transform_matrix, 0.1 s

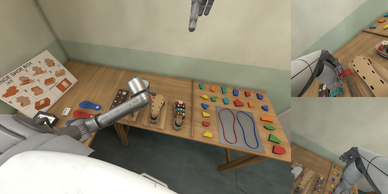R 547 69 622, 0 0 -100, 100 0 0, 104, tips 9 -10 133, 25 112 135, 7 113 135, -11 113 131. L 588 241 140, 4 1 -100, -98 -18 -4, 13, tips 16 -34 134, 25 -64 135, 7 -63 135, -11 -47 60. Base. Head 24 52. Camera 126 32 762, 56 25 -79, 41 -91 0
right matrix: 0.000 1.000 -0.003 0.547 1.000 0.000 -0.003 0.069 -0.003 -0.003 -1.000 0.622; gripper: 0.104; thumb: 0.009 -0.010 0.133; index: 0.025 0.112 0.135; middle: 0.007 0.113 0.135; ring: -0.011 0.113 0.131
left matrix: 0.181 -0.983 0.042 0.588 -0.983 -0.181 0.015 0.241 -0.007 -0.044 -0.999 0.140; gripper: 0.013; thumb: 0.016 -0.034 0.134; index: 0.025 -0.064 0.135; middle: 0.007 -0.063 0.135; ring: -0.011 -0.047 0.060
base: 0.000 0.000 0.000
head: 0.422 0.902

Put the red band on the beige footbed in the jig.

right matrix: 0.000 1.000 -0.004 0.546 1.000 0.000 -0.002 0.069 -0.002 -0.004 -1.000 0.623
left matrix: 0.180 -0.982 0.048 0.630 -0.984 -0.180 0.014 0.204 -0.005 -0.050 -0.999 0.135; gripper: 0.000; thumb: 0.016 -0.049 0.130; index: 0.024 -0.058 0.133; middle: 0.007 -0.056 0.132; ring: -0.011 -0.046 0.060
